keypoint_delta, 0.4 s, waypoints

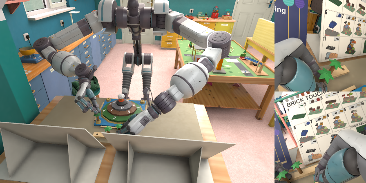R -214 550 716, 63 64 -45, -53 -6 -84, 0, tips 22 49 154, 26 64 155, 9 55 86. L -82 603 630, -71 65 28, 32 -6 94, 0, tips 22 -43 153, 25 -72 155, 9 -54 83. Base. Camera 648, 0 52 85, 100 0 0

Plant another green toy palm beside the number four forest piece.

R501483494500502504500503504t499505498i500495498m500500499 L504479509504500507500501498t501495499i501504498m500500501 B500500500
